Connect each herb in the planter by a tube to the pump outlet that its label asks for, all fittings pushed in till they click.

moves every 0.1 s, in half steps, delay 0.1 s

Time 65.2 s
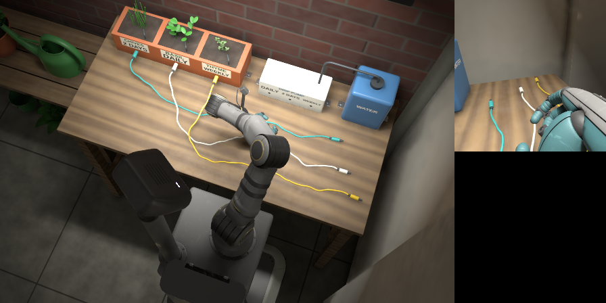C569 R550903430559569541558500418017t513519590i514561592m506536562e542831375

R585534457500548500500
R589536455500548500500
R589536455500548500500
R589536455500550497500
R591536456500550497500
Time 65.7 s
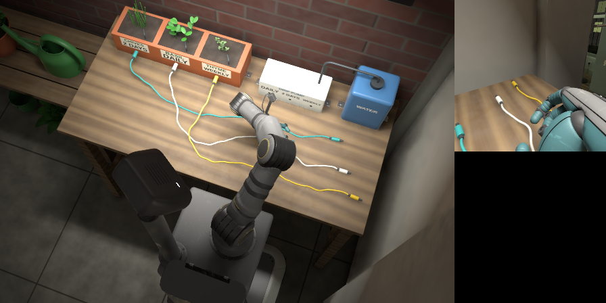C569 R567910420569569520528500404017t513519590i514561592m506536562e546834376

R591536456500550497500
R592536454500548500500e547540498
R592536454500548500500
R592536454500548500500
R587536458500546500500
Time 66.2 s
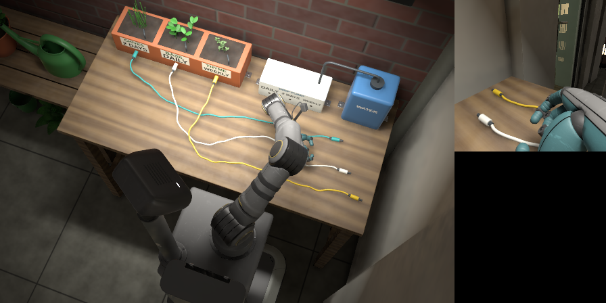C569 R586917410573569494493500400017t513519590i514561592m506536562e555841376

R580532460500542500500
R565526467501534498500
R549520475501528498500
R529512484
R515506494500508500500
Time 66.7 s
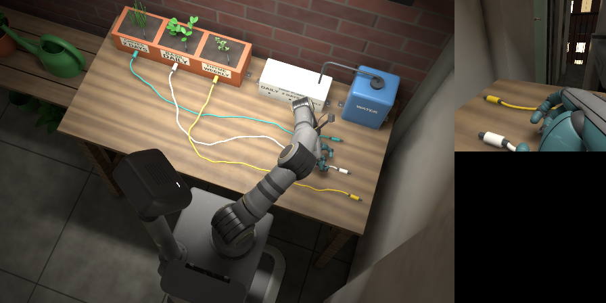C569 R600923403569568475466500406017t513519590i514561592m506536562e562850376

hold
hold
R500498500
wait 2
R518512493500498500500
R532524487500494500500
R543532483
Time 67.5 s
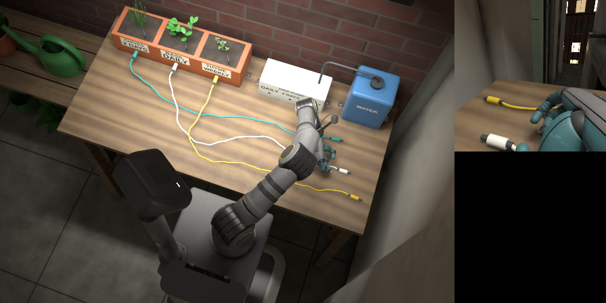C569 R602924402568568474465500406017t513519590i514561592m506536562e563851376

R540534483500494500500
R532532487
R523530492
R514522495
hold
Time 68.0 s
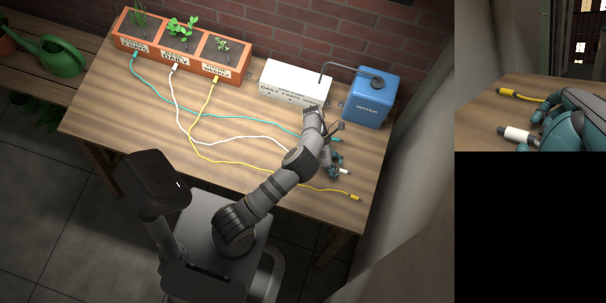C569 R609931399569568476468500405017t513519590i514561592m506536562e565855375

hold
hold
Rm499500501
Rt501505501i500495500
Rm500500501
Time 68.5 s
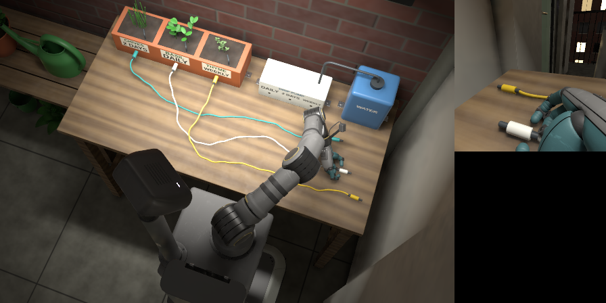C569 R610932399569568477468500405017t513519590i514561592m505536562e565856375

Rt501504500i501495500
Ri501495500
Rt500501500i500495500
Rt500501500i500495500
Rt500503500i500495500
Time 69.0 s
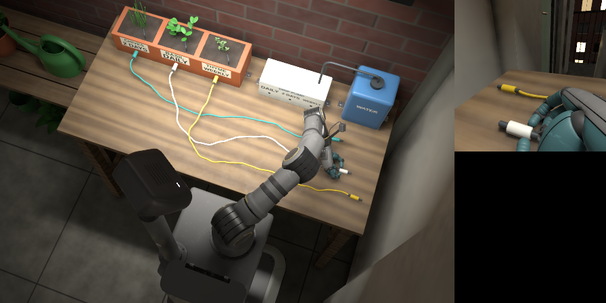C569 R610932399569568477468500405008t514524591i515553592m505536562e565856375

Rt500503500i500495500
Rt500504500i500500499
Rt500503498i501495497
Rt502515492i504484490m500500498
Rt504524484i506476482m500500497
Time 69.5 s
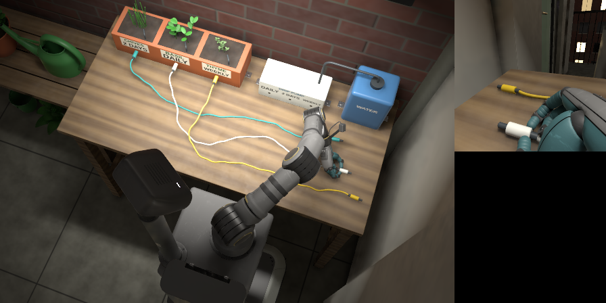C569 R610932399569568477468500405004t514527591i515550592m505536562e565856375

R500494500500498500500t505528480i507475478
R500482500500492500500t504527480m500500497
R496464502499484502500t504524483i506477481m500500497
R489444504499476502500t503520487i505480485
R475436514498468503500t502516490i504483488m500500497
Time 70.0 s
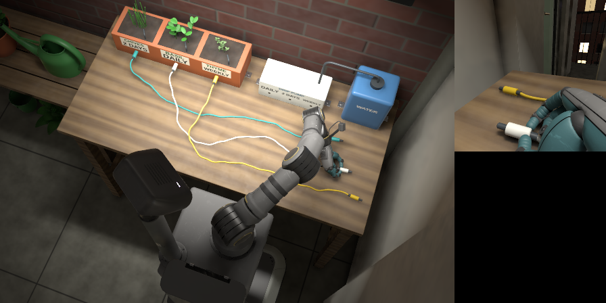C569 R610930399570568479471500404002t515528591i515548592m506536558e565854375

R454440528498462503500t502512493i503487492e473438480
R433456542496456505500t501507496i502491495m500500497
R419474554496454505500
R413488559498452506500m500500498
R410496560498454506500t501510495i502489494m500501499
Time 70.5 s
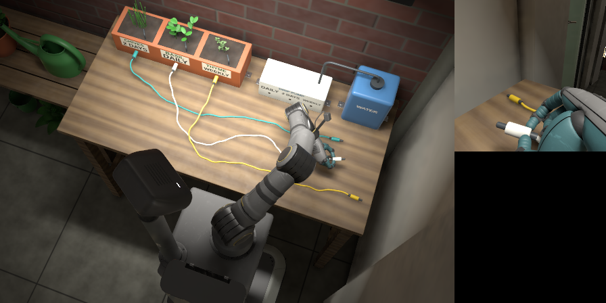C569 R600920405571570497498498400002t515527591i516548592m506536554e559842372

R410498560498454506500t501513494i502487492m500501499
R410500560498454506500t502515492i503485490m500501499
R413500559498452506500t502517491i504484489e472490517
R413500559498452506500t502518489i504482487e475494516
R413498559498452506500e475496516
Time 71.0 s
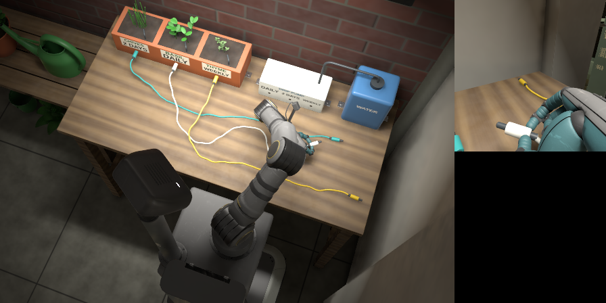C569 R582919418566573519531497405003t515527590i515548592m506537553e552838375

R411498561499454504500t502517490i504483488e473496520
R411500561499452504500t502513494i503487492e473498520
R411500561499452504500t501508496i502491495m500501499
R414500561498452506500m500501500
R414500561498454506500
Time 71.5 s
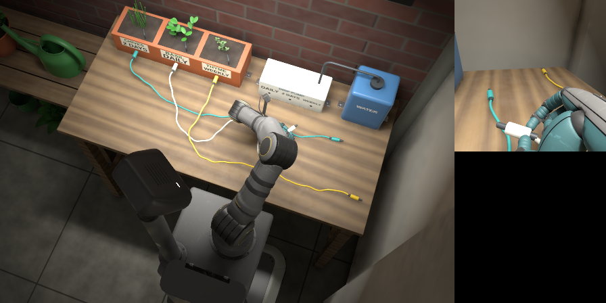C569 R563919431554575538561497421003t515527591i515548592m506538552e547837379

R417502563498454506500
R423506569498452506500
R439514574498454506500
R463522579499456504500
R486528575499462504500t502510495i500489493
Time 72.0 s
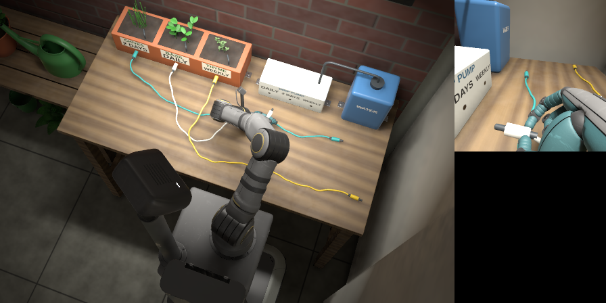C569 R546920445536578552583499445004t514527591i517548592m506538552e542838383

R503526562499468502500t502512494i501488492m500499500
R509520544499476502500t502514493i500486491e513520510
Rt503516491i500484489
R506506509
Rt503515492i503486490
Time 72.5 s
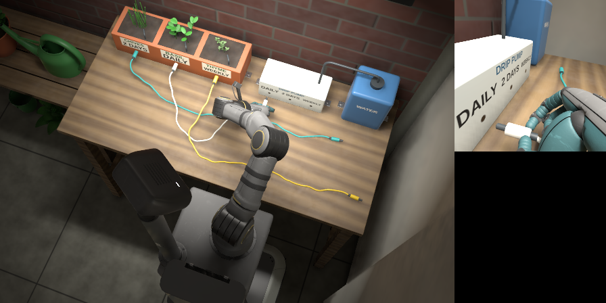C569 R544925457523579557593499464003t514527591i516547592m506538552e543843386

Rt502510495i502490494
Rt502509496i502492495
hold
hold
R505498506503504500500
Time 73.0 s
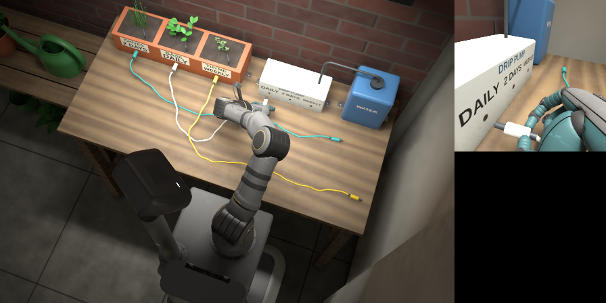C569 R544926457522579557593500464003t515527591i517548592m506538552e543843386

R508500513504508498500i500490494
R510500517
R508500516
R506498515t502511495
R505498514t503511495i497490493
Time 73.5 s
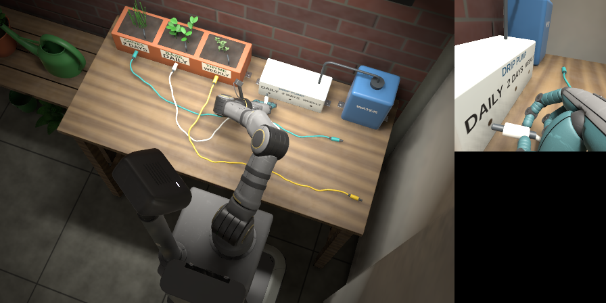C569 R546926460525578558592500461003t514526591i520547592m506538552e543845388

R505500514i497489493
R505500514
Rt504512494
Rt504513493i501487491
Rt504515492i503486490
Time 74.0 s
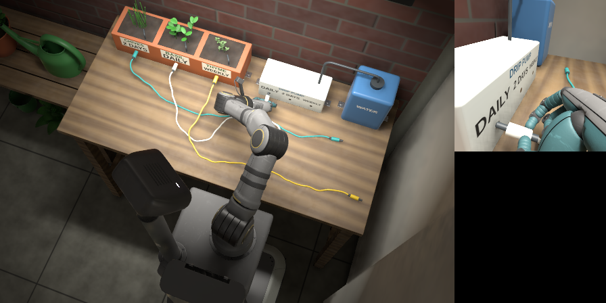C569 R546925462525578558592500461003t515526591i516548592m506538552e542846388

Rt504517491i503484489
Rt504520489i504482487
Rt503521488i504482486
R503498500t503520488
R501498496
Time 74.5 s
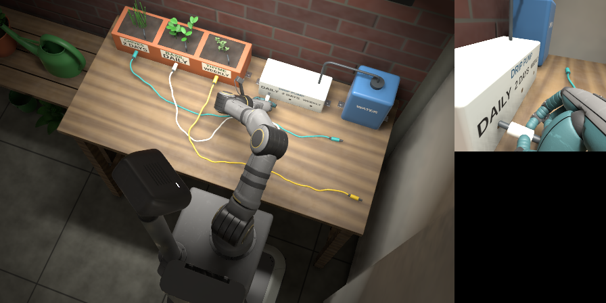C569 R546925462525578558592500461003t516527591i515548592m506538552e542846388

R498498489i504482486
R494500481t503518490i504483488
R492500477t502513493i503487491m500501499
R494500478t501509496i502491495
R496498485
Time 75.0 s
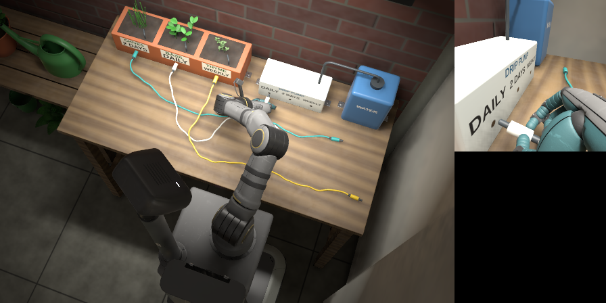C569 R546925460525578558592500461003t517527591i515547592m506538552e542845388

Rt501508496i502492495
Rm500499501
hold
Rt500508496
hold
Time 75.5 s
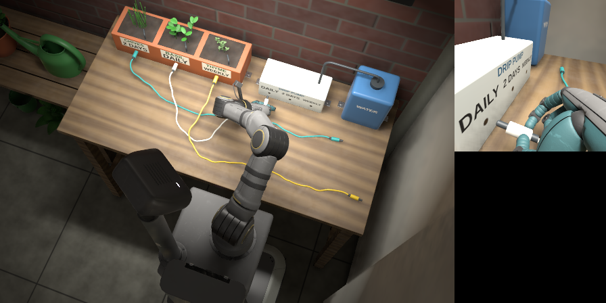C569 R545925458525578558592500461004t517526591i517548592m506538552e543844387

R500500500499500502500
R500500503492502504500
R502500507482506507500t501509496i501491494
R506498509473508510500
R506498512470508510500
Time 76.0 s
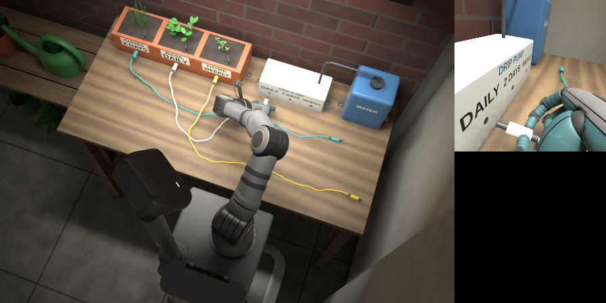C569 R545925458524580555592500460004t516526591i518548593m506538552e543844387

R506498512i498490494
R506498512
R506498512
R506498512
R505500514
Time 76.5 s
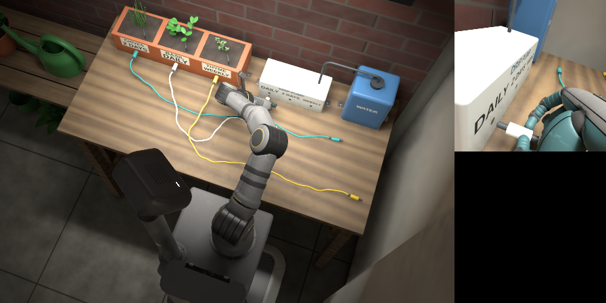C569 R546925460522587543590498457004t516526591i517547592m506538552e542847389

R505500514
hold
R505498506t502511494i501490493
Rt503513494i502488492
Rt503515492i502486490
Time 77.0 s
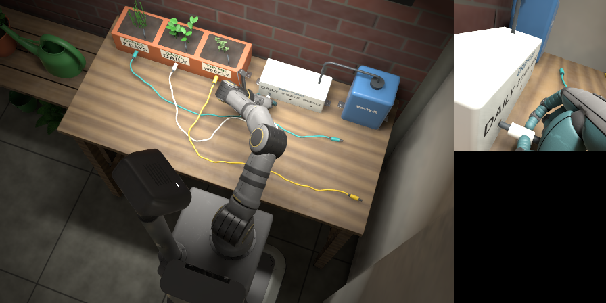C569 R546926462522588543590498457004t515526591i517547592m506538552e542848390

Rt503518491i502484488
Rt502519489i504483487
Rt502520489i504482487
R500500497
R499500492t502519489i504483487
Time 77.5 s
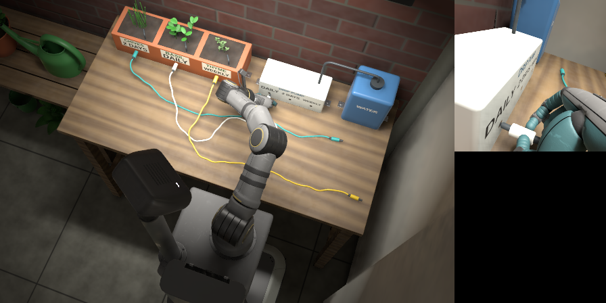C569 R547926462522587543590498457003t516526591i515547592m506538552e542848390

R495500484
R494498478t502514492i503486490
R492498477t501510495i502490494m500501499
R494498481t501508496i502492495
R497500488
